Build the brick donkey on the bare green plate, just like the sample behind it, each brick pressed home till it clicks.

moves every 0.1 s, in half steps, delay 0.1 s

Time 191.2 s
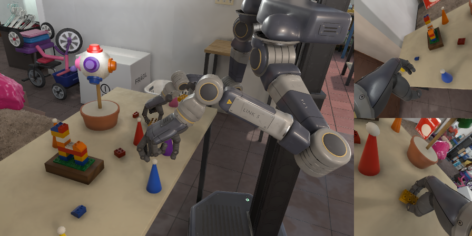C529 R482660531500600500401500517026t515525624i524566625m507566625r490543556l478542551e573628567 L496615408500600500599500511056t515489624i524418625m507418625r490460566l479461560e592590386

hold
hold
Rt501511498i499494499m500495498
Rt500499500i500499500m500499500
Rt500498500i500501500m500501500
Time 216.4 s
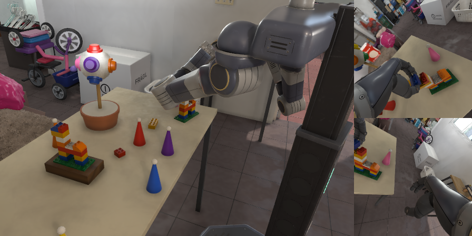C529 R578615575500600500435500576050t515514625i524579625m506579625r490540566l479539560e629622518 L514627548500600500580500440026t515475624i524433625m506434625r490458556l478458551e500592463

L502504498
L502502498
Lt501479494m500512495r500499499
hold
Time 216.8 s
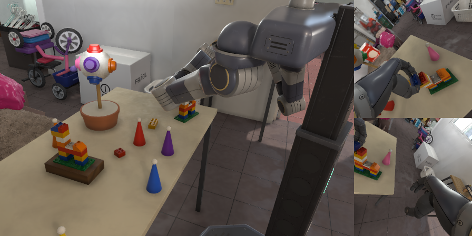C529 R578615575499600500435500576050t515514625i524579625m506579625r490540566l479539560e629622518 L514628548500600500580500440026t515475624i524433625m506434625r490458556l478458551e500593462

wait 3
L499498496
hold
L499498496
L499498496
hold
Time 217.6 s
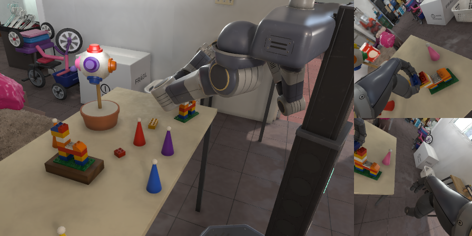C529 R578615575499600500435500576050t515514625i524579625m506579625r490540566l479539560e629622518 L514628547500600500580500440026t515475624i524434625m506434625r490457556l478458551e500593462

hold
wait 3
L505500503500500502500
L507504507498502502500
L507504505
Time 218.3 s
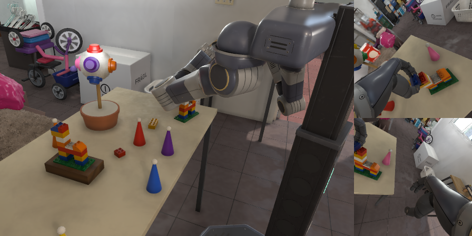C529 R578615575499600500435500576050t515514625i524579625m506579625r490540566l479539560e629622518 L514629548499600499580500440026t515475624i524434625m506434625r490457556l478458551e501592463

L504504501
L502504500
L502504498
hold
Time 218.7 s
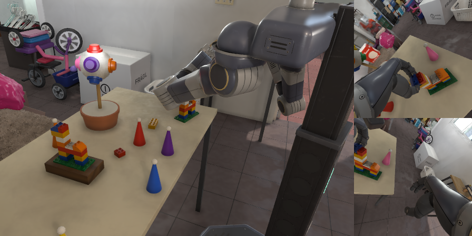C529 R578615575499600500435500576050t515514625i524579625m506579625r490540566l479539560e629622518 L515630549499600499580500439026t515475624i524434625m506434625r490457556l478458551e501593464

L502500498
L500500498
L498502498
L498504498
L499510496e496498499
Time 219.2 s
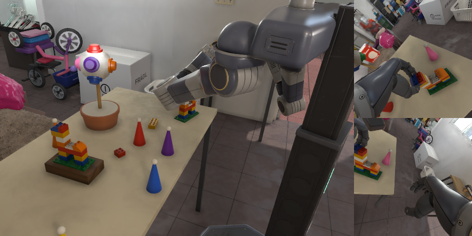C529 R578615575499600500435500576050t515514625i524579625m506579625r490540566l479539560e629622518 L515630549499600499579500439026t515475624i524434625m506434625r490457556l478458551e502593464

L501514496
L501516496
L501516496
hold
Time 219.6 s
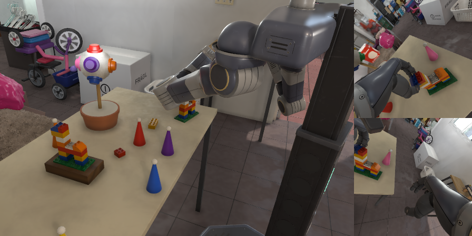C529 R578615575499600500435500576050t515514625i524579625m506579625r490540566l479539560e629622518 L515631549499600500579501439026t515475624i524434625m506434625r490457556l478458551e501592463

L501512494
hold
L501510496498500500500t501484496i499507499m500509497
L501506496t500495499i500502500m500503499
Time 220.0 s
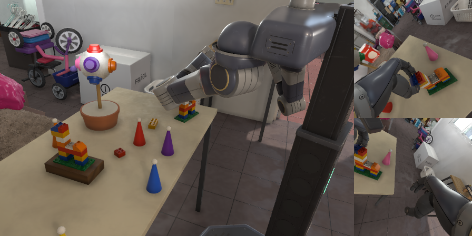C529 R578615575499600500435500576050t515514625i524579625m506579625r490540566l479539560e629622518 L515631549498600499579501439026t515475624i524434625m507434625r490457556l478458551e501592463

L501500496t500501500i500499500m500499500
Lt500502500i500498500m500498500
L501498496t500503500i500497500m500497500
Lt500504500i500496500m500496500
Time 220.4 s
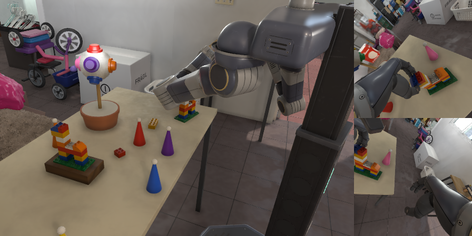C529 R577615575500600500435500576050t515514625i524579625m506579625r490540566l479539560e629622519 L515631549499600499579500439031t515478624i524431625m507432625r490457556l478458551e501592464

L501494496t500511500i500488500m500487500r500501504l500502503
L499486496t500517500i500481500m500480500l501503505
L501472496r500502507l500501503
L506456489r500501504l501501505
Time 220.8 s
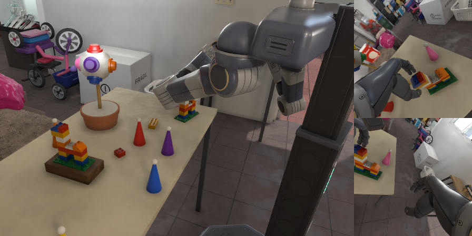C529 R578615575499600500435500576050t515514625i524579625m506579625r490540566l479539560e629622518 L515628549499600499579500439064t515492624i524414625m507414625r490459560l478460555e501592464

L515442479
L524438463r500500502l501501504
L532442452r500500502l500500502e490488500
L532454452r500500502
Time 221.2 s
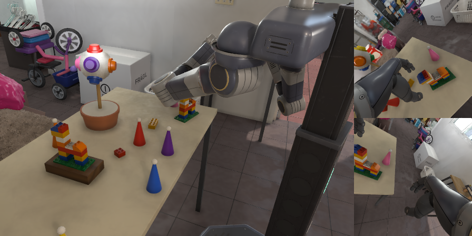C529 R578615575499600500435500576050t515514625i524579625m506579625r490540566l479539560e629622518 L520616542499600499579501439070t515496624i524411625m507411625r490459564l479461559e499589464

L527466457r500500502l500500501
L520478466
L514486477
L508492488
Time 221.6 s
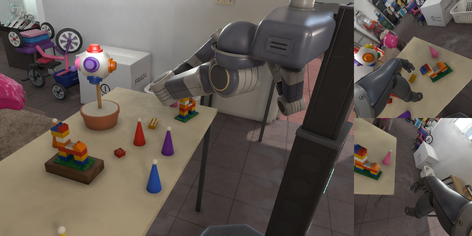C529 R578615575499600500435500576050t515514625i524579625m506579625r490540566l479539560e629622518 L525610535499600499579501439070t515496624i524411625m507411625r490459566l479461560e499589464

hold
hold
hold
hold
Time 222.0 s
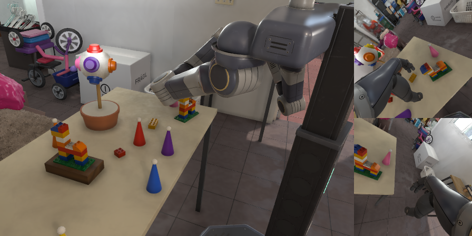C529 R578615575499600500435500576050t515514625i524579625m506579625r490540566l479539560e629622518 L525610535499600499579500439070t515496624i524411625m507411625r490459566l479461560e499589464

hold
hold
hold
hold
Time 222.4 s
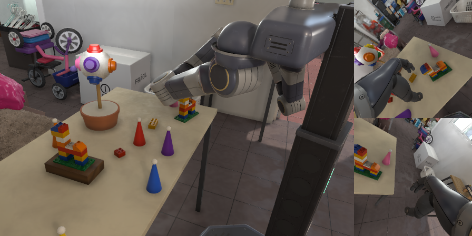C529 R578615575499600500435500576050t515514625i524579625m506579625r490540566l479539560e629622518 L525610535499600499579500439070t515496624i524411625m507411625r490459566l479461560e499589464

done
